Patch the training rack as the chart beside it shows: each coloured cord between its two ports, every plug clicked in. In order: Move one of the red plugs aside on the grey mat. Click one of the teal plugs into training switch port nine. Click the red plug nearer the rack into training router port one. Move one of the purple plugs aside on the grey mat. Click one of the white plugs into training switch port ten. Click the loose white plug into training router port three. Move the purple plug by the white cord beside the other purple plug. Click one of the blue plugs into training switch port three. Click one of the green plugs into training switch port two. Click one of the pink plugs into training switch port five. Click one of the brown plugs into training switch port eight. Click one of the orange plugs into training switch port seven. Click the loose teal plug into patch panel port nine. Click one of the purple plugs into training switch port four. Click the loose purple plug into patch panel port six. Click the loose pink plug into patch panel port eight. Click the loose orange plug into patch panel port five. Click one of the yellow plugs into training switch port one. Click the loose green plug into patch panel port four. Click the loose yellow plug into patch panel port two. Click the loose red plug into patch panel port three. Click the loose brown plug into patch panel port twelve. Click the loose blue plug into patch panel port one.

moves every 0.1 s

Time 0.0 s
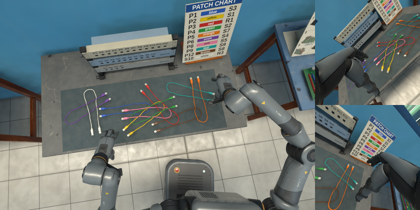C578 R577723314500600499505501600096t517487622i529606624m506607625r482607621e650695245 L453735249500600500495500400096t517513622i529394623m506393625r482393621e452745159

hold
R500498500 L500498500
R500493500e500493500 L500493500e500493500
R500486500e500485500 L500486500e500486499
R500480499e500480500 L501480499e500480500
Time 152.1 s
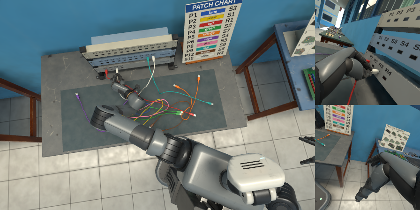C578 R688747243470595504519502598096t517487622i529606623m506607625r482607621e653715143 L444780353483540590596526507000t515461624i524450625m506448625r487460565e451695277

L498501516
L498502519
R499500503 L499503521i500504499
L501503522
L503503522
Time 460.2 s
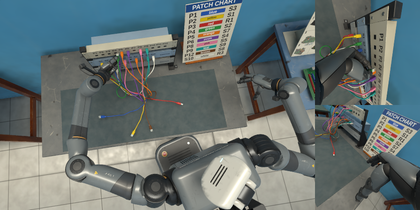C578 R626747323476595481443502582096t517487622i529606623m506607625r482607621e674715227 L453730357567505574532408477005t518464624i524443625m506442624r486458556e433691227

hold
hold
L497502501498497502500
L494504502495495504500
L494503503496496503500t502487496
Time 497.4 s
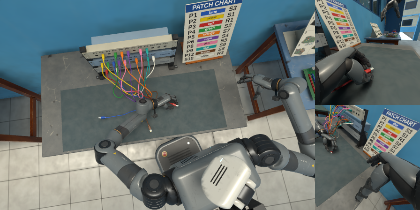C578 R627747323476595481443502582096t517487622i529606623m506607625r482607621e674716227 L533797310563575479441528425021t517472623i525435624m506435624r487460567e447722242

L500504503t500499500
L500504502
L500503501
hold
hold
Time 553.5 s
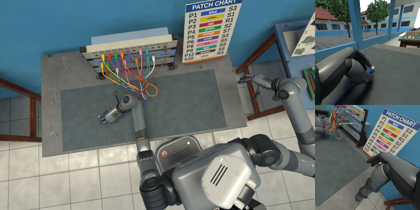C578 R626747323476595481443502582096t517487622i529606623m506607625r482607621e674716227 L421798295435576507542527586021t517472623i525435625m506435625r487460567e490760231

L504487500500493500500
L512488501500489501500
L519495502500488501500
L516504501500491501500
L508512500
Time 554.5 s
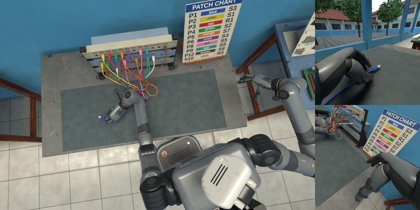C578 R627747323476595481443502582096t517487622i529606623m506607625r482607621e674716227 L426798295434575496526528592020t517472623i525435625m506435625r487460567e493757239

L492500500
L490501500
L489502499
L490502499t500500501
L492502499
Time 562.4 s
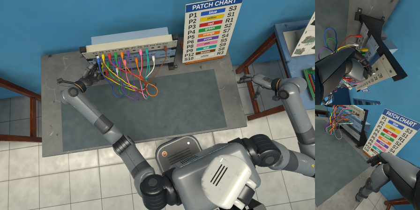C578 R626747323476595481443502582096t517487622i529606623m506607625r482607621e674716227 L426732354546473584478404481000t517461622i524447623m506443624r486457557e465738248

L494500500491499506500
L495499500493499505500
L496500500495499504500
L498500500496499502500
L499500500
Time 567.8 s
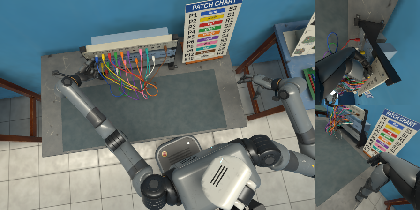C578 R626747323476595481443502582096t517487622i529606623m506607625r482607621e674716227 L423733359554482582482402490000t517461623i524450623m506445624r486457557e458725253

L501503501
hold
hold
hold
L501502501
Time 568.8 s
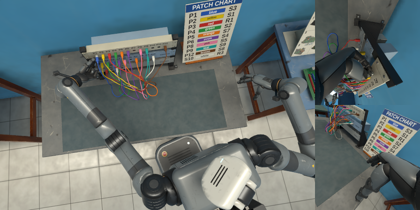C578 R627747323476595481443502582096t517487622i529606623m506607625r482607621e674716227 L423734359554481582482402489000t516462623i524450622m506444624r486457557e459726253

hold
hold
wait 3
L500502502
L500501502
L500500502
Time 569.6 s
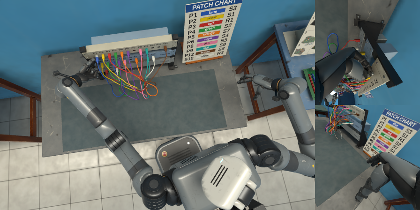C578 R627747323476595481443502582096t517487622i529606623m506607625r482607621e674716227 L423734359554481582482402489000t516462623i524450622m506444624r486457557e459726253

L499499502
L499499502
L499499503
L500500503m500508497
L501501504
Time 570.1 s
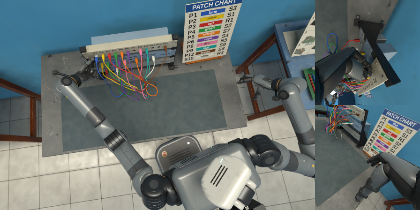C578 R626747323476595481443502582096t517487622i529606623m506607625r482607621e674716227 L422733359554482582482402490000t516461623i524450622m506445624r486457557e458724254

L501501504m500507497
L500500504
L500500504
hold
hold
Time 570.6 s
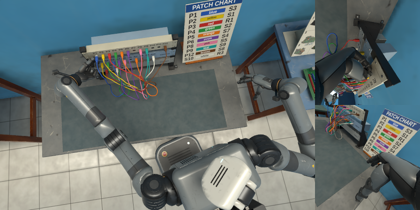C578 R626747323476595482443502582096t517487622i529606623m506607625r482607621e674716227 L422733359554482582482402490000t516461623i524450622m506445624r486457557e458724254

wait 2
L501500504
L501500505
L501499505
L501499506
hold
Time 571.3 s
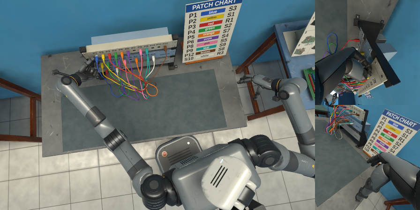C578 R626747323476595482443502582096t517487622i529606623m506607625r482607621e674716228 L422733360554482582482402490000t516461623i524451622m506445624r486457557e458723254

hold
Lt502489496m500506498
Lt501496499i500501500m500502499
Lt500501500i500499500m500499500
Lt500501500i500498500
Lt500502500i500497500m500498500
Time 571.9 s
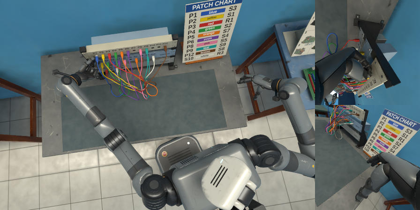C578 R626747323476595482443502582096t517487622i529606623m506607625r482607621e674716227 L423733360554482582482402490000t516463623i524451621m506444624r486457557e458723255

Lt500502500i500496501m500497500
Lt500506500i501490502m500494500r500501502
L500499505t501509500i501484503m500493500r500501505
Lt501510500i502480504r500501505
Lt501505501i502479505m500497501r500501506
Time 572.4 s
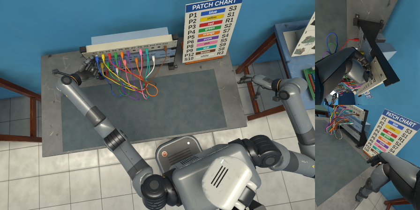C578 R627747322476595482443502582096t517487622i529606623m506607625r482607621e674716227 L423732360554482582482402490016t517473623i524445620m506436624r487459561e458723255

Lt500500501i502478506r500501505
Li502478505r500501504
L501503505i502478505
L501504504500500501500i502478505
L501504503500500503500i502480504
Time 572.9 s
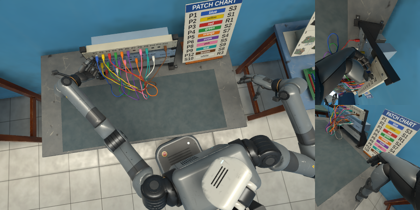C578 R627747322476595482443502582096t517487622i529606623m506607625r482607621e674716228 L422732358554482582484402490020t517472624i525434625m506435625r487460566e458724254

L502503500500499507500i502482503
L503502496500498511500i501487502
L504500487500498514500i499510499
R500499499 L506498481500498515500i499515498
L506497485500497516500i499513498
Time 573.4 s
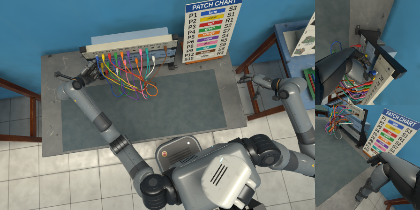C578 R627747323476595481444502583096t517487622i529606623m506607625r482607621e674716227 L425733354554495584507401490022t517472624i525431626m506435625r487460566e461735249

R499500500 L506498494501497516500t500499499
L506498500501498517500
L506499502500498518500
L505498501500498517500
L505498500500498516500
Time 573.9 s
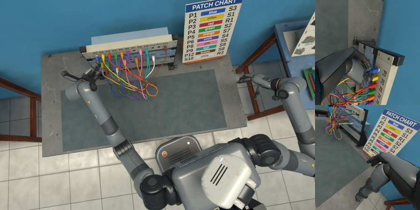C578 R626747323476595481443502582096t517487622i529606623m506607625r482607621e674716228 L428732353549511587538408490020t517471623i525434625m506435625r487460566e464741243

R501500499 L504499500500498516500
L503499502500498516500
R501500500 L502500502500498516500
L501499501501498515500
L501499500501498514500
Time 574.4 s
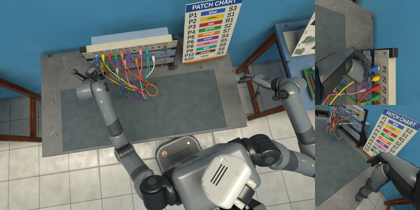C578 R627747323476595481443502582096t517487622i529606623m506607625r482607621e674716228 L429732354540524588564424492020t517471623i525434625m506435625r487460566e465744240

L500500500500498513500
L500500500500498508500
hold
hold
L500500500
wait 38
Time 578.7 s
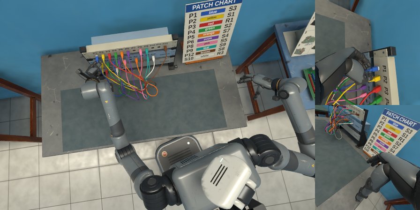C578 R627747323476595481443502582096t517487622i529606623m506607625r482607621e674716228 L429732354536528589571430493020t517471623i525434625m506435625r487460566e466746238

hold
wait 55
L500499499500500505500
L500499499500499510500
L500499498500498514500
L501499498501497517500
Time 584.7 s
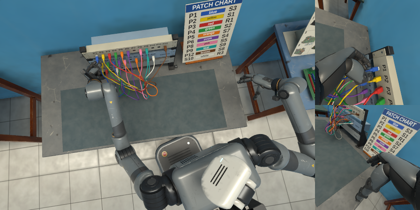C578 R626747323476595481443502582096t517487622i529606623m506607625r482607621e674716228 L429732353529533590582443495020t517471623i525434625m506435625r487460566e466747237

L501499498501497518500e498505489
L501499498500498518500
L501499498500498518500
L501499498501497517500
L501499499501497517500
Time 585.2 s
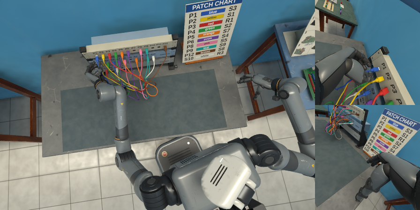C578 R626747323476595481443502582096t517487622i529606623m506607625r482607621e674716228 L429732352512539591596473499020t517471623i525434625m506435625r487460566e465749232

L501500500500497518500
L501500501500497518500
L501501501501498518500
L501501501501498518500
L501501500501498517500
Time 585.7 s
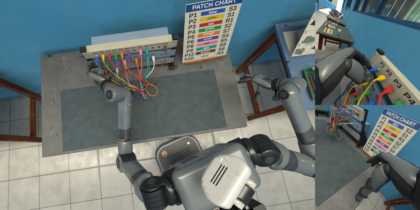C578 R626747323476595481443502582096t517487622i529606623m506607625r482607621e674716228 L429732353494540591600507503020t517471623i525435625m506435625r487460566e466751229

L501500500501498517500e498501495
L501500500501498515500
L501501501500498510500
L500501501500499506500
L500500500
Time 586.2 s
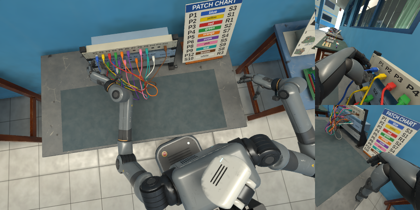C578 R627747323476595481443502582096t517487622i529606623m506607625r482607621e674716228 L429732353484537591596527506020t517471623i525435625m506435625r487460566e466752227

hold
hold
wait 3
L501500499500501500500t500499501i500505500m500503500
L501499497500501499500t500497501i499507500m500505500
L500499497500501499500t500496500i499507499m500506499
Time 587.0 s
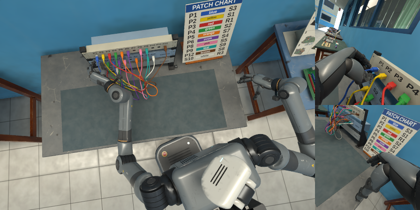C578 R627747323476595481443502582096t517487622i529606623m506607625r482607621e674716228 L429732352485537591596526505018t517471624i525437625m506437625r487460566e466752226

Lt500494500i499507500m500506500
L500500501t500494500i499506500m500505500
Lt500495500i499506500m500505500
Lt500494500i500502499m500505500
Lt500494500m500505500
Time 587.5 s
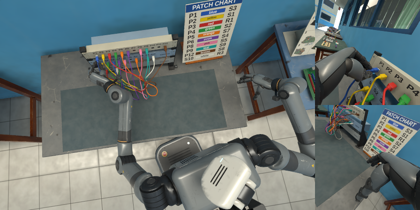C578 R626747323476595481443502582096t517487622i529606623m506607625r482607621e674716228 L429732352485537592596526505003t517465624i524445626m506446625r487460566e466752226

L500500502t500493499m500505500
L500500503t500492499m500505500
L500499503t501490497i500506498m500503498
L499499505t503476490i499514495m500509494r500500498
L499499508t506464482i498521492m500515490r500500497
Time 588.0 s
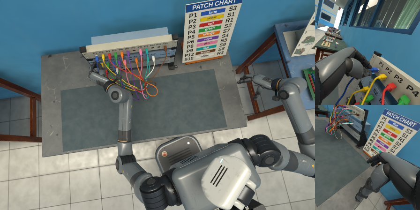C578 R626747323476595481443502582096t517487622i529606623m506607625r482607621e674716228 L429732352485537592596526505000t516460624i524443625m506451624r487460566e466751227

L500500511t507461479i498523490m500516490
L500501513r500500497
L500502515r500500497
R500502503 L501503518
R500502504 L502503519t507462479r500500497
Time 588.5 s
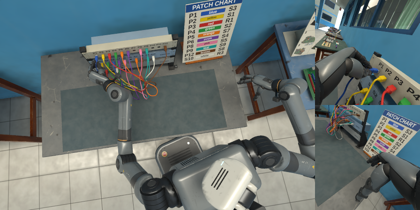C578 R626747322476595482443501582096t517487622i529606623m506607625r482607621e673716228 L428731353484537591596526506000t515459624i524444625m506454623r487460561e466751229

R500502505 L504503519
L505504518r500499497
L504503515e497496505
L501501509
L500501508r500499499
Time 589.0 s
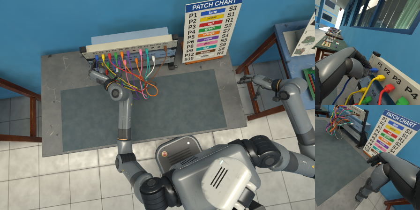C578 R627747322476595482443502582096t517487622i529606623m506607625r482607621e673716228 L428731354484537591596526506000t515459624i524444625m506454623r487459558e466750229

L500501508
Lr500499499
L500501508
R499502503 L500501508
Lr500499500
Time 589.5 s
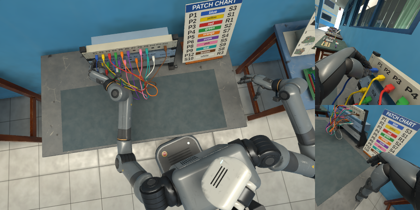C578 R627747322476595482443502582096t517487622i529606623m506607625r482607621e673716227 L428731354485537592596526506000t515459624i524445625m506454623r486458556e465751229

R499501503 Lt507463480
Lt505473487i499514494m500506495r500501502
L501501508t502495496i500499499m500491500r500503506
L501500507t501511500i501489501m500484502r500501507
L501499504t502513500i501490500m500486502r500501508
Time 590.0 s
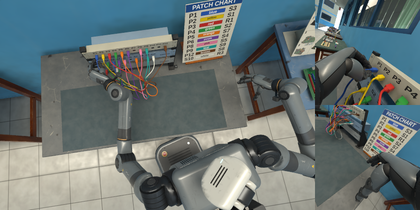C578 R627747323476595482443502582096t517487622i529606623m506607625r482607621e674716227 L429731355485537592596526505006t516463623i525440625m506443624r487459563e465751229

L501496496t502514501i501490500m500489502
R500500501 L500493484t501506500i501495498
L495488468t500501500i500499499
R499499499 L489484456i500501500e490503465
L482484453i500502501e487500461
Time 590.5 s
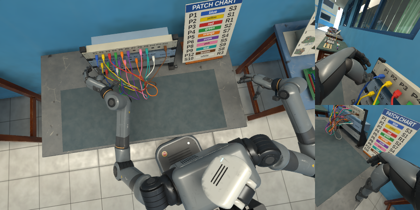C578 R626747323476595481444502583096t517487622i529606623m506607625r482607621e674716227 L426726340486537592596526505021t517472623i525434624m506435625r487460567e463752219

L478485454e488497461
L477485456e489495461
L477484457e490493462
L476484457e491491462
R501500499 L477485458
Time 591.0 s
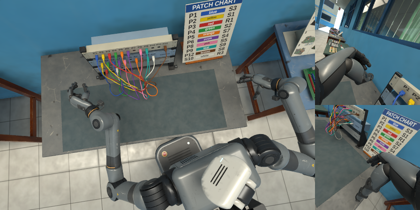C578 R626747323476595481443502582096t517487622i529606623m506607625r482607621e674716228 L413717316485537592597526505020t517472623i525435625m506435625r487460567e457749198

R501500499 L481488466
L486491475
L491494484
L495496492
L498499497
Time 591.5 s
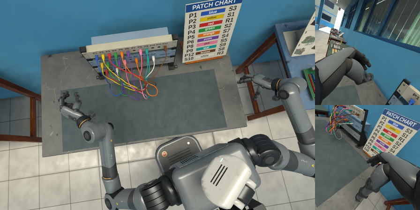C578 R626747323476595481443502582096t517487622i529606623m506607625r482607621e674716227 L407714306485537592597526505020t517472623i525435625m506435625r487460567e457746187

hold
hold
hold
hold
hold
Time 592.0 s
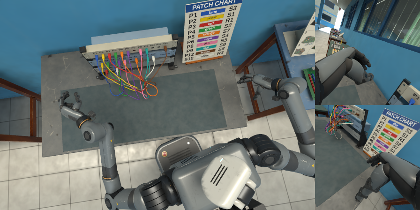C578 R626747323476595481443502582096t517487622i529606623m506607625r482607621e674716227 L407714306485537592597526505020t517472623i525435625m506435625r487460567e457746187

hold
hold
hold
hold
hold
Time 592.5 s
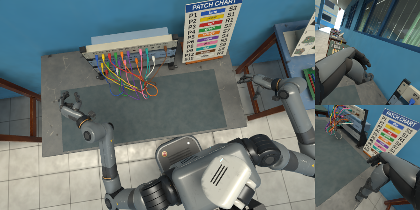C578 R626747323476595481443502582096t517487622i529606623m506607625r482607621e674716227 L407714306485537592597526505020t517472623i525435625m506435625r487460567e457746187

done
